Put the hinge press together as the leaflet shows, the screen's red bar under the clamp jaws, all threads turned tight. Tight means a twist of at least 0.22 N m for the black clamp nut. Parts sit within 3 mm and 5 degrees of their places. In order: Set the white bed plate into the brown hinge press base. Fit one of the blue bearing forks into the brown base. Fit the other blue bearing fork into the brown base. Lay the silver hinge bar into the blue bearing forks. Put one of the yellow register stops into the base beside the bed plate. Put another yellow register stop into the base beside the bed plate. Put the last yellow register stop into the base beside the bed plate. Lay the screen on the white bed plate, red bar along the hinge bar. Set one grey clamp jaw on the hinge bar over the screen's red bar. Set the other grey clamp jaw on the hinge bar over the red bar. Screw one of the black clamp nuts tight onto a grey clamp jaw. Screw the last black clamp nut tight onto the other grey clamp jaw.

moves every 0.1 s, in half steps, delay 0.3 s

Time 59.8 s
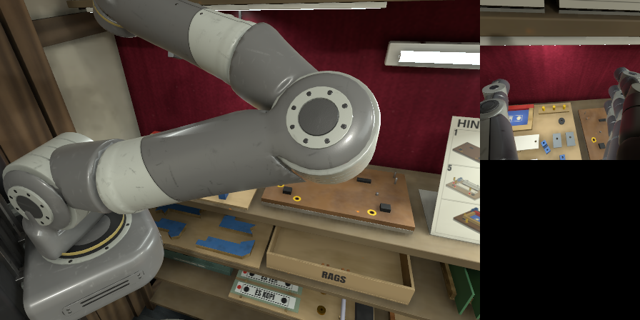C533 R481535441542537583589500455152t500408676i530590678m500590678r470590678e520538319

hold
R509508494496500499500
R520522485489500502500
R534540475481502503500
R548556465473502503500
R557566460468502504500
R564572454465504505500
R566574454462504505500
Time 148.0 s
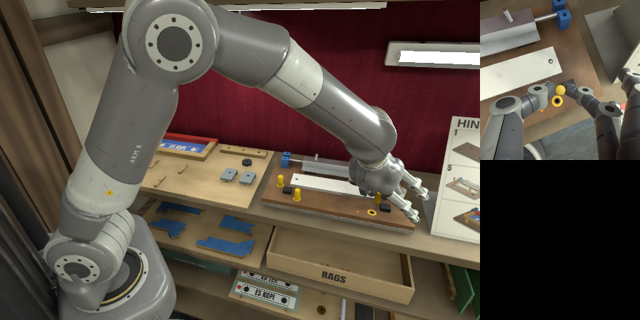C533 R585627395540584535573494432011t500481676i530595676m500515677r470595676e479515342

R489500488500498500500
R480500476
R483502479
R491506489
R498510496
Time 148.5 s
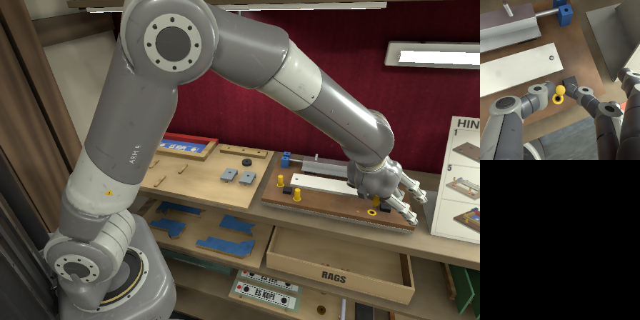C533 R583627394540584536574493433011t500481676i530595676m500515677r470595676e478515342

R498512499
R498518499
R498520499
R500512500
hold
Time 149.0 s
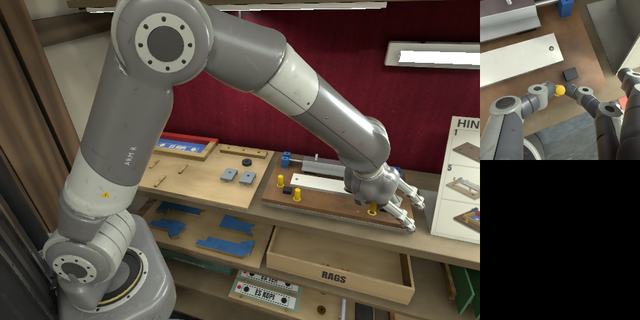C533 R581630391540584536574493433011t500481676i530595676m500515677r470595676e477514340

R500500500
hold
Rt500510496
hold
hold
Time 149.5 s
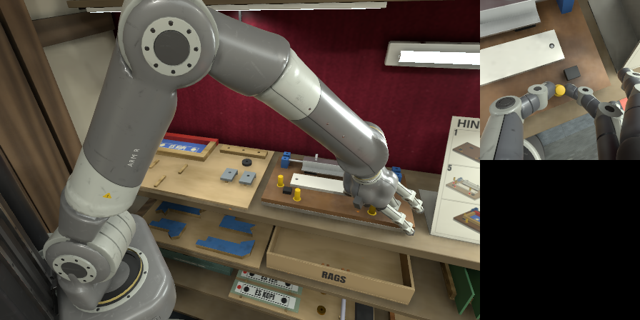C533 R581632391540584536574493433011t500481676i530595676m500515677r470595676e479515339

Rt500505498m500494498
Rt500499500m500499500
Rt500498500m500501500
Rt500497500m500502500
Rt500496500m500504500
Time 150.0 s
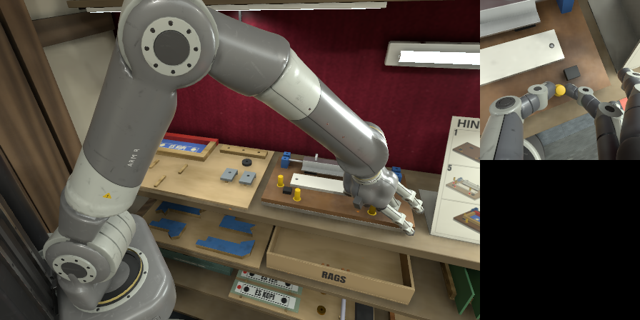C533 R581632391540584536574493433011t500482675i530595676m500516678r470595676e479515339

Rt500494500i500508496m500507500r500509496
Ri500517491r500517491
Ri500517491r500523486
Ri500516490r500519487
Ri500514489m500501500
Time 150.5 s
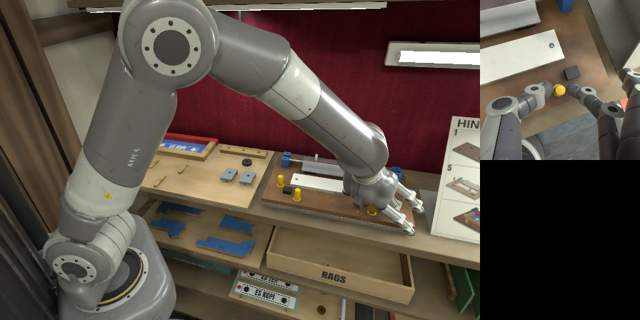C533 R581632391540584536574493433022t500476676i530598674m500521678r470599675e479515339

R500490500i500511491r500507494
R500472500r500504496
R492458504i500504497r500503497
R476454513
R470462518i500501499r500502498
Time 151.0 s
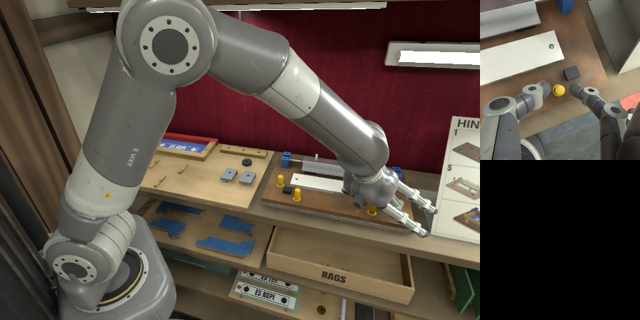C533 R581630391540584536574493433027t500474676i530622659m500524678r470622660e478515339

R471476517r500501499
R482490512
Ri500503497
R499498502
hold
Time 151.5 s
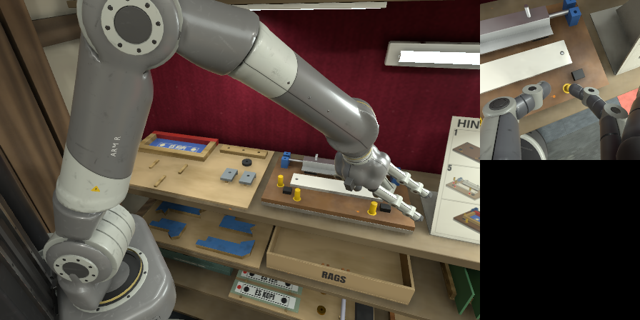C533 R575621395540584536574493433028t500474676i530622659m500524678r470624657e469510342

hold
Rt500496501i500502498m500504501r500499501
Rt500482506i500494505m500519505r500491508
Rt500457506i500481512m500539505r500479515
Rt500441500i500479514m500554501r500472518
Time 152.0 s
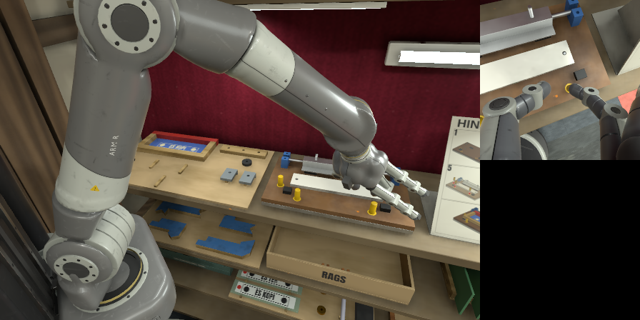C533 R575621395540584536574493433028t500473676i530622659m500525678r470624657e468510342

Rt500449495i500476512m500544496r500476513
Rt500467493i500484508m500527495r500484508
Rt500486496m500515496
Rt500494498i500496502m500508498
hold
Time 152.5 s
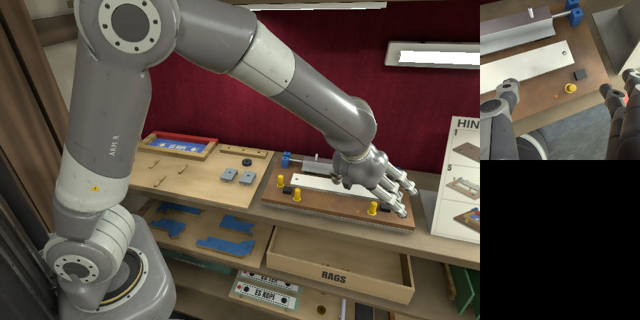C533 R575621395540584536574493433140t500417679i530597675m500580681r470596676e468510342

R493494503500498500500t500507499i500491500m500491500r500491500
R483484510498494499500t500511500i500488500m500488500r500488500
R462484523498486496500t500510499i500489499m500489499r500489499
R437496539499476494500t500509499i500490499m500490499r500490499
R421504547497472493500t500508499i500489499m500489499r500489499
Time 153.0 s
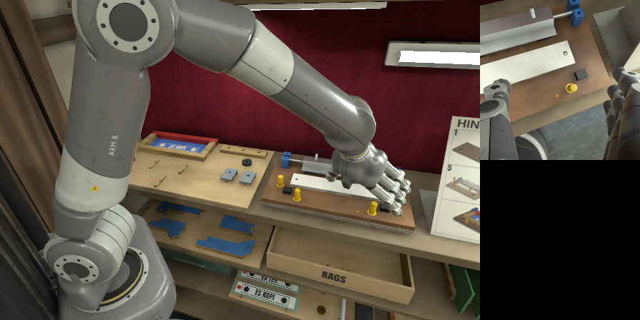C533 R573619396540584536575493434144t500414677i530582679m500582679r470583679e466509342

R414506550496470492500t500507500i500488500m500488500r500488500
R411506555497466493500t500507499i500488500m500488500r500487500
R412508553497466493500t500507499i500487500m500487500r500487500
R412508553497466493500t500508499i500488500m500488500r500487500
R411506555497466493500t500509500i500488500m500488500r500487500
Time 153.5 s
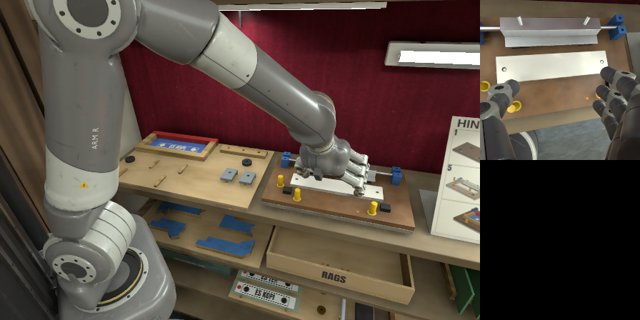C533 R554619407536583543588486454119t500425676i530567678m500567678r470568678e458506342

R411506555497468493500t500509500i500487500m500488500r500487500
R411506555495468494500t500510500i500488500m500488500r500488500
R411506555495466494500t500511500i500488500m500488500r500488500
R412506556495468494500t500512500i500488500m500488500r500488500
R413506554493468495500t500511500i500488500m500488500r500488500
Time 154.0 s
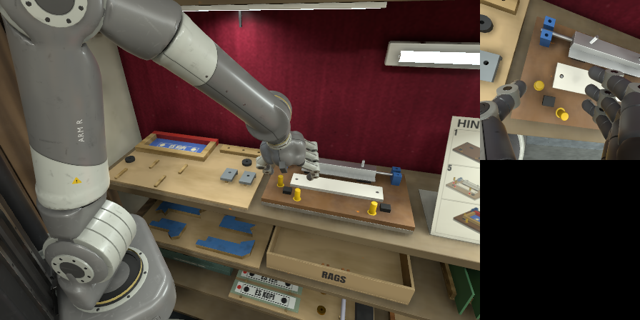C533 R529621422527582550596478484089t500436676i530549678m500549678r470548678e447503343

R411506555492468497500t500512500i500489500m500489500r500490500
R413506554491468496500t500512500i500495500m500495500r500495500
R412506556492468494500t500512500i500496500m500496500r500497500
R412504556489468495500t500512500
R411504555488468496500t500511500
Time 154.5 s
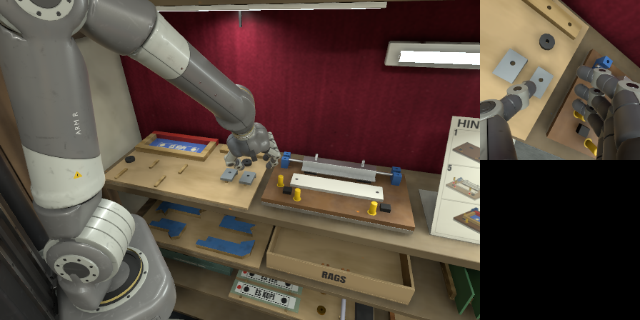C533 R502623439515585550594472519054t500453676i530531678m500531678r470531678e439502347

R411506558485468497500t500502500i500498500m500498500r500498500
R412506556483470496500t500502500i500500501m500500501r500499500
R414504557483470496500t500502500i500499500m500499500
R414504557481468496500t500507499i500498500m500498500r500498500
R416506554481468496500t500501500i500500499m500500499r500500501
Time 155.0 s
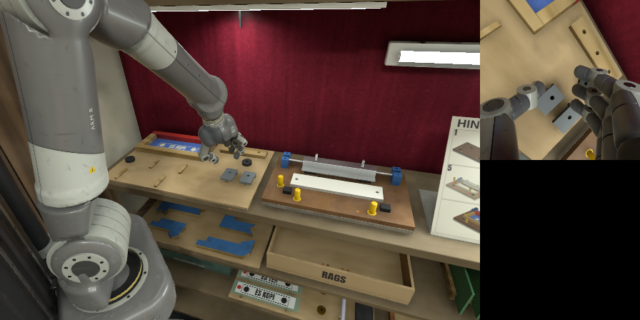C533 R477625454505591542582472550042t500464676i530529678m500529678r470529678e443503351

R419506553481470496500t500504499i500498499m500498499r500498500e544522560
R417504552478472497500t500501500i500501500m500502500r500501500
R419504553478472497500
R418506555478470497500
R419506553479470495500i500501500r500501500
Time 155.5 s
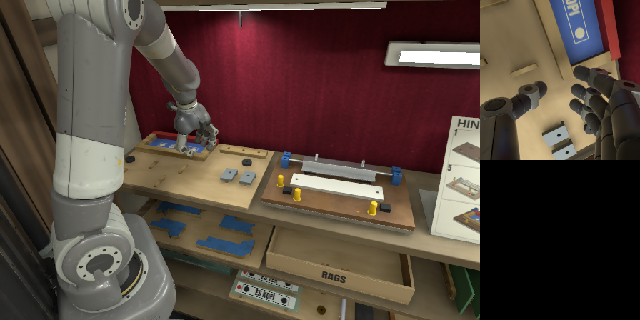C533 R453626469499597524563482576036t500468675i530528677m500528677r470528678e454509367

R421506550481472496500
R428504545482474497500
R444508534487480498500
R465516522491488499500
R483516510
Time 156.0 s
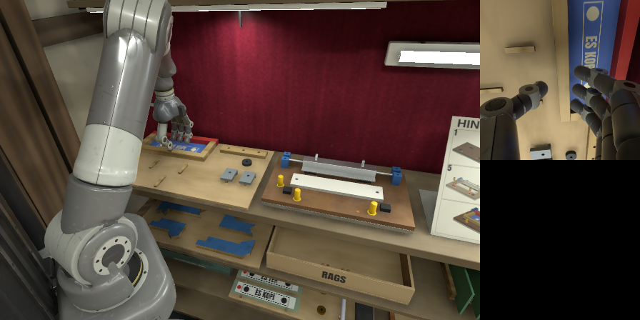C533 R431628482499600504539497592038t500469675i530529678m500530678r470529678e455521391

R495508504500498500500
hold
hold
hold
R502512501
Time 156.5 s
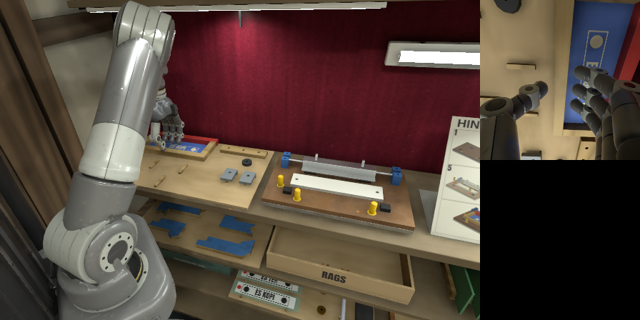C533 R426631486500600499534501594038t500469675i530529678m500530678r470529678e454525398

R502524501
R502530501500498500500
R500530500
R500526500
R503520500
R501510498
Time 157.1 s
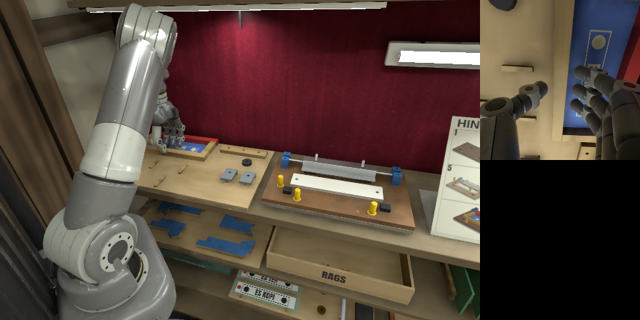C533 R427635486500600499533501594038t500469675i530529678m500530678r470529678e454526400

hold
hold
Rt500503500i500496500m500496500r500496500
Rt500511500i500489500m500488500r500489500
Ri500489500r500488500
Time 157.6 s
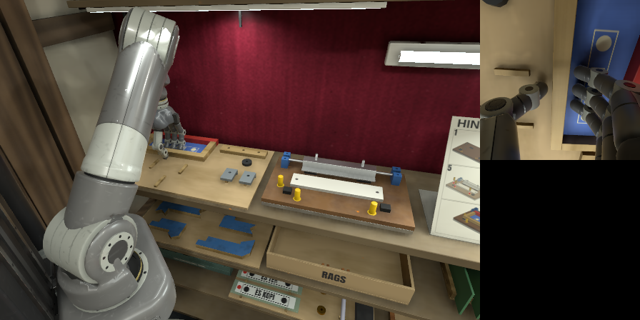C533 R427639486500600500533500594038t500469675i530529678m500530678r470529678e455528401

Rt500507500i500494500m500493500r500494500
Rt500505498i500498499m500498499r500498499
Rt500515494i500493497m500494497r500494497
Rt500524489i500487495m500488495r500488495
Rt500524489m500487495r500487495
Rt500524489i500486496m500487496r500487496
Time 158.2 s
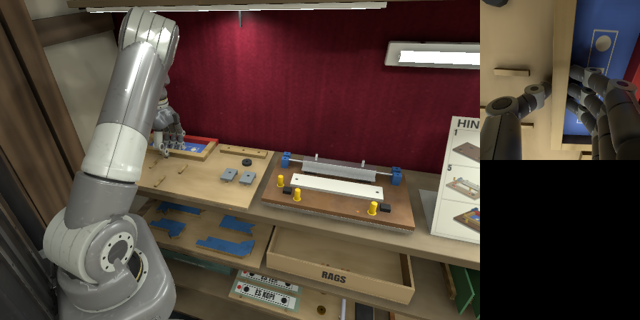C533 R427639486500600500533500594021t500476676i530521678m500521678r470521678e455528401

Ri500486495
hold
Rt500524489
hold
R500496500
R500478500
R500458500
R500440500
R503432500i500485495m500486495r500485495
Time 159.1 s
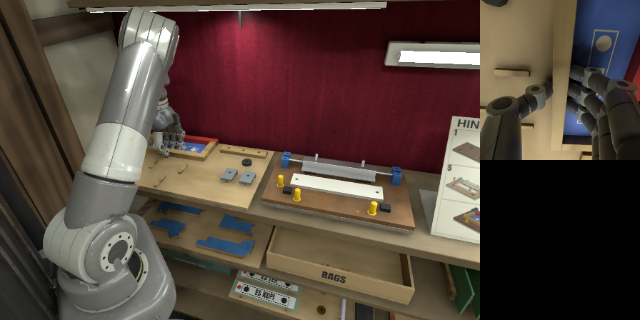C533 R427639486500600500533500594018t500479675i530520677m500520677r470520677e455528401

R508432496e498480474
R515434489e501480471
R533442481e504476463
R548452473e506472456
R569470458501500498500e512470445
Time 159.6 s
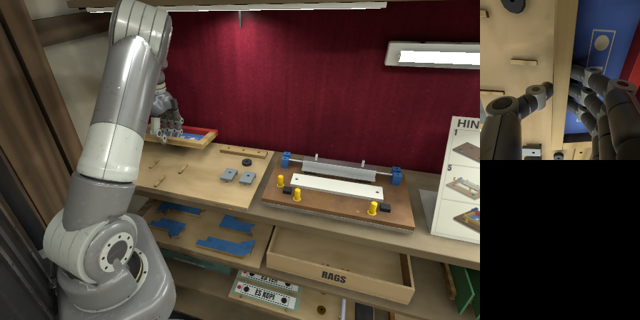C533 R428622485499600500533501594018t500480674i530521678m500521678r470521678e453522394

R583486448
R592494445
R592496445502502501500t500522491m500485494r500485494
R590498444
R592498442501500498500
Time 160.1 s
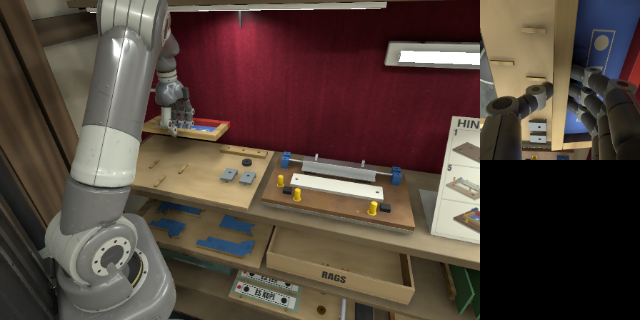C533 R443613476500600500533500594018t500480674i530521678m500521678r470521678e456515382

R592500445
R592498445
R592498445501500498500
R592498445
R592498445
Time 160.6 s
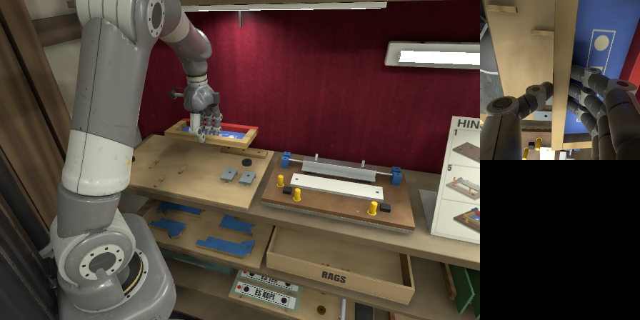C533 R468613461500600502533499594018t500480674i530521678m500521678r470520678e457510368

R592500442501502498500
R590500444
R592496445501500498500
R592498445e523504477
R590500444501500498500
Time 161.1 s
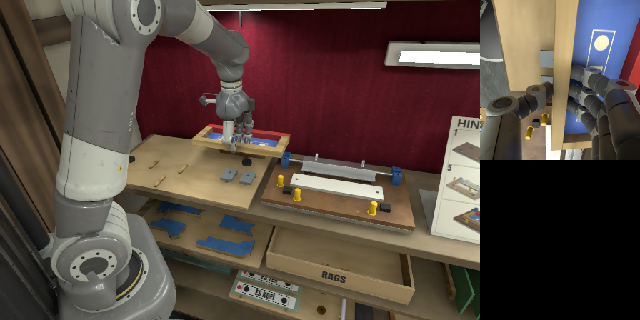C533 R494613445500600502534498594018t500480674i530521678m500521678r470520678e458508359

R592498445
R591498446
R592500445501500498500
R590498444
R590498444503502500500
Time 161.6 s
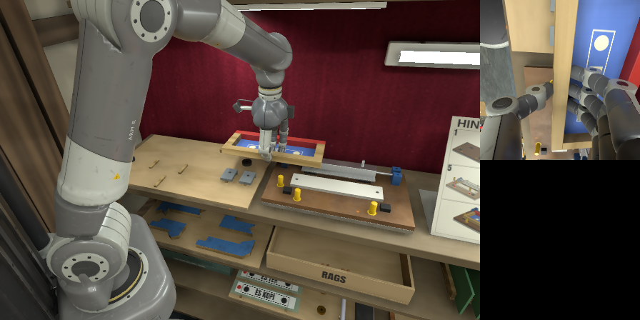C533 R520613430501600503533497594018t500480674i530521678m500521678r470520678e464509353

R590498444
R589502445501500498500
R583508451
R562526463
R539542476
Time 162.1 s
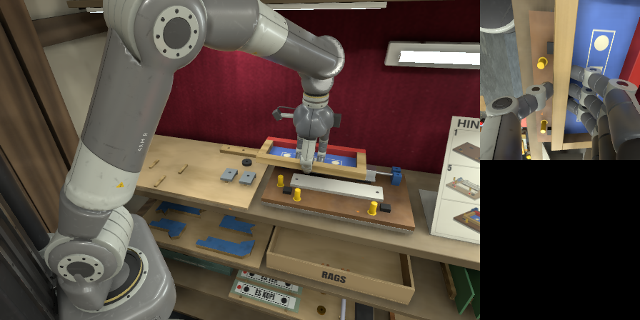C533 R548613413500600505534496594018t500480674i530521678m500521678r470520678e477515349

R518544488502500497500
R507534497t500521492i500484494
R500518500e507506493
Re505502493
hold
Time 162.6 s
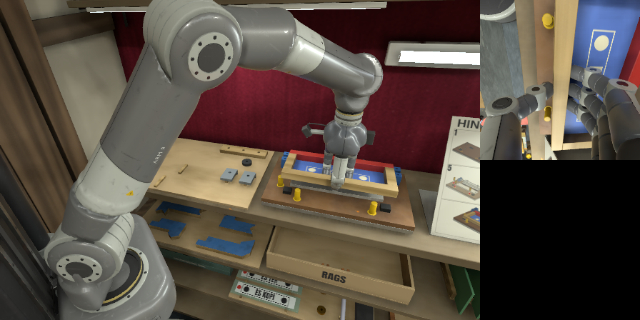C533 R560622406501600505534495594018t500480674i530521678m500521678r470520678e485519347

hold
hold
hold
R498498499506500499500
R498500499508500499500
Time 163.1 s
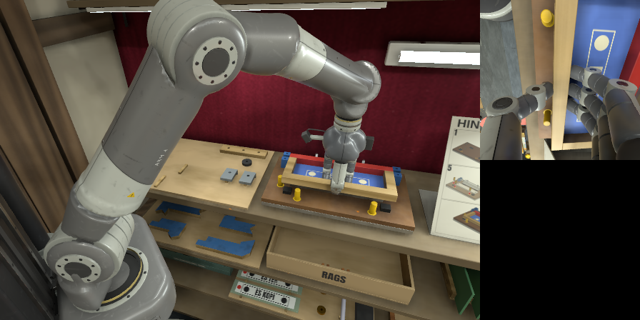C533 R560624406502600505534495594018t500479674i530520678m500520678r470520678e485520347

R500504497507500497500
R500510500
R500516500
R501520498
R500522500
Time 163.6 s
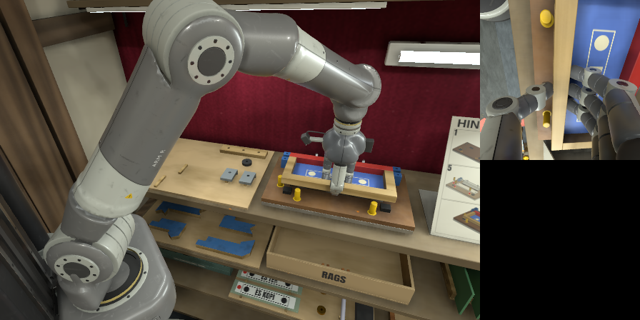C533 R560625406503600509533491594018t500479674i530520678m500520678r470520678e485519345

R500522500
R498514499
hold
hold
hold
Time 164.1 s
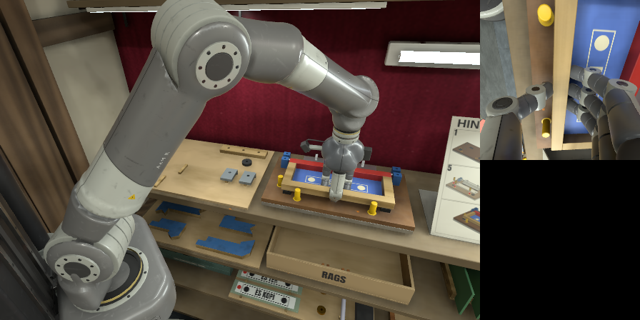C533 R560631406503600509533491594018t500479675i530520678m500520678r470520678e487520345

hold
hold
hold
R500502500500500500500t500515495i500489496m500490497r500489496
Rt500504499i500497499m500497499r500497499
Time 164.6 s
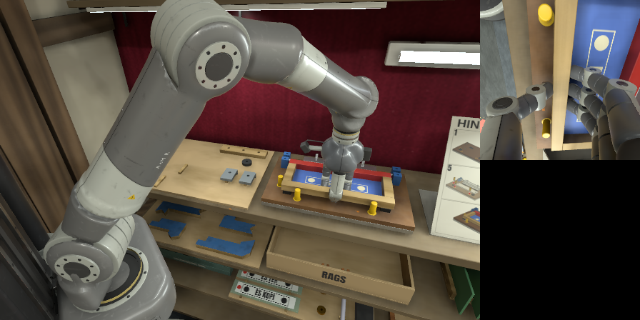C533 R560631405503600509533490594018t500479675i530520678m500520678r470520678e487520345

Rt500499500i500501500m500501500r500501500
Rt500498500i500502500m500502500r500502500
Rt500497500i500503500m500503500r500503500
Rt500496500i500505500m500504500r500505500
Rt500493500i500507500m500506500r500507500
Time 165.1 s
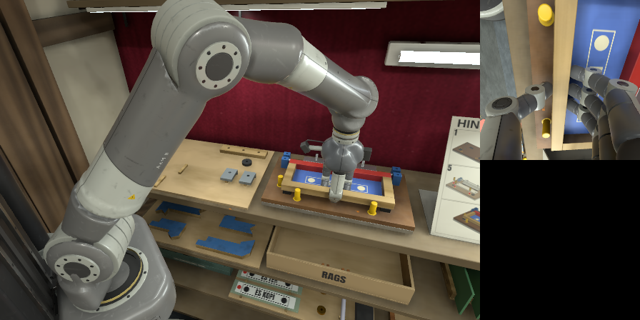C533 R560631405503600509533491594022t500477675i530522678m500522678r470522678e487521345

Ri500505500r500507500
Rt500496501m500503500r500504500
Rr500501500
R499494502r500499500
R499476502
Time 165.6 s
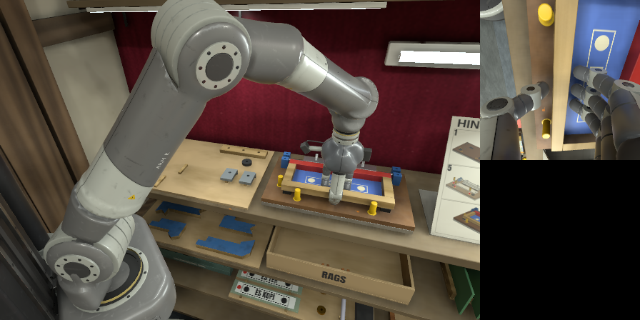C533 R560631405503600509533491594034t500471675i530528678m500528678r470529678e487521345

R493456503501500498500t500495500i500505500m500505500r500504500
R475444512505500489500t500486500i500513500m500513500r500513500
R455446522510500482500t500482500i500517500m500517500r500517500
R437464531514502476500m500514500
R425488538519500472500
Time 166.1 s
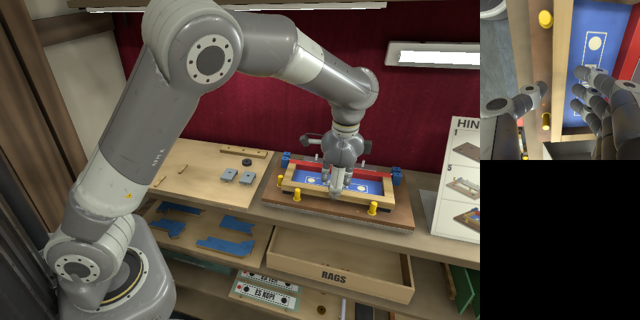C533 R558623407506599511533488594044t500466676i530533678m500533678r470533678e480516345

R414498543518500474500
R409500546515500479500
R409500551511500488500
R410500552506500499500
R411500550495500511500
